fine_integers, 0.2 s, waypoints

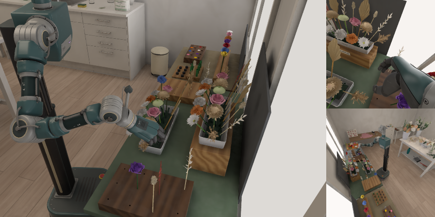R 519 -357 246, 12 40 -91, 97 -26 1, 48, tips 15 15 125, 24 78 125, 6 78 125, -10 40 66, -21 38 59. Base. Camera 560 -1067 893, 0 81 -59, 100 2 3
51948,-35665,24618,-22509,-17364,-5100,4781,1511,1540,12474,2391,7798,12531,644,7844,12540,-999,4009,6567,-2120,3849,5930,0,0,0

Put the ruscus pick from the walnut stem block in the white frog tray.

57226,-36464,27092,-23302,-17907,-3697,4769,1517,1544,12479,2390,7767,12526,638,7788,12533,-1008,4015,6587,-2085,3850,5927,-5,1,0
